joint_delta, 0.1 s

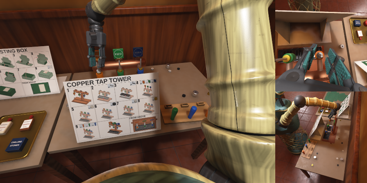R joints 141 12 25 89 -4 -75 53, 725 -67 982, -36 24 -90, 56 83 0, 37. Torso joints 469. Base. Camera 125 -33 1321, 66 -29 -69, -40 -92 0

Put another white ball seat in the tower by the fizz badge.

R503506505472495466503500 B500500500
